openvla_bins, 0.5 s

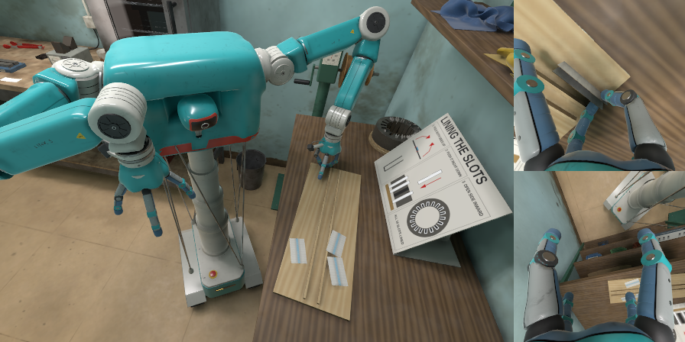R -210 64 521, -3 70 71, 95 -19 24, 126, tips 0 -73 123, 72 0 123, 0 72 123, -72 0 123. L 270 -27 996, -4 73 69, -92 -29 26, 9, tips 0 12 123, 98 0 106, 0 -10 122, -99 0 106. Base. Camera 1605, 3 -71 -71

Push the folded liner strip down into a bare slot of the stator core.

128 128 128 128 128 128 255 128 128 128 128 128 128 128 128 128 128 128 128 128 128 128 128 128 128 0 128 123 127 128 128 128 128 132 128 128 128 128 128 128 128
